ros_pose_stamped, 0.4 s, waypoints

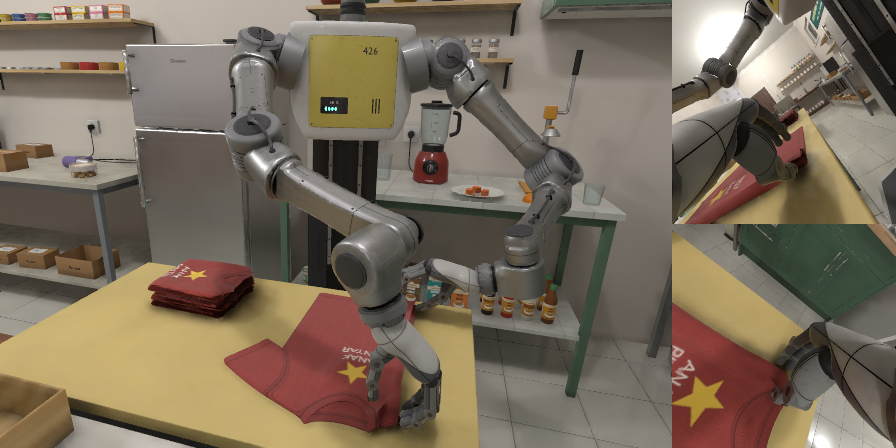R 705 29 33, -9 -28 -96, 30 91 -29, 36, tips 14 24 134, 25 77 136, 6 77 135, -11 77 131. L 393 128 38, -20 -60 -77, 24 74 -63, 36, tips 14 -24 135, 25 -77 136, 6 -77 135, -11 -77 131. Base. Camera 1211 -83 472, -95 4 -31, 4 100 2
right_pose: {position: {x: 0.7049, y: 0.0288, z: 0.0334}, orientation: {x: -0.157, y: -0.976, z: 0.147, w: 0.024}}
right_gripper: {position: 0.0362}
right_thumb: {thumb_x: 0.0143, thumb_y: 0.0243, thumb_z: 0.1339}
right_index: {index_x: 0.0251, index_y: 0.0768, index_z: 0.1357}
right_middle: {middle_x: 0.0064, middle_y: 0.0766, middle_z: 0.1352}
right_ring: {ring_x: -0.0114, ring_y: 0.0771, ring_z: 0.1315}
left_pose: {position: {x: 0.3926, y: 0.1277, z: 0.0375}, orientation: {x: -0.147, y: -0.930, z: 0.332, w: 0.053}}
left_gripper: {position: 0.0365}
left_thumb: {thumb_x: 0.0142, thumb_y: -0.0243, thumb_z: 0.1345}
left_index: {index_x: 0.0251, index_y: -0.0770, index_z: 0.1357}
left_middle: {middle_x: 0.0063, middle_y: -0.0770, middle_z: 0.1351}
left_ring: {ring_x: -0.0112, ring_y: -0.0769, ring_z: 0.1311}
base: {forward: 0.0000, left: 0.0000, turn_left: 0.000}

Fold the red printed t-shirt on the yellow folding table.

right_pose: {position: {x: 0.7071, y: 0.0379, z: 0.0511}, orientation: {x: -0.157, y: -0.980, z: 0.123, w: 0.020}}
right_gripper: {position: 0.0360}
right_thumb: {thumb_x: 0.0143, thumb_y: 0.0245, thumb_z: 0.1337}
right_index: {index_x: 0.0251, index_y: 0.0767, index_z: 0.1358}
right_middle: {middle_x: 0.0064, middle_y: 0.0765, middle_z: 0.1352}
right_ring: {ring_x: -0.0113, ring_y: 0.0776, ring_z: 0.1317}
left_pose: {position: {x: 0.4003, y: 0.1504, z: 0.0458}, orientation: {x: -0.149, y: -0.939, z: 0.308, w: 0.049}}
left_gripper: {position: 0.0364}
left_thumb: {thumb_x: 0.0141, thumb_y: -0.0244, thumb_z: 0.1345}
left_index: {index_x: 0.0243, index_y: -0.0776, index_z: 0.1354}
left_middle: {middle_x: 0.0065, middle_y: -0.0776, middle_z: 0.1346}
left_ring: {ring_x: -0.0112, ring_y: -0.0769, ring_z: 0.1310}
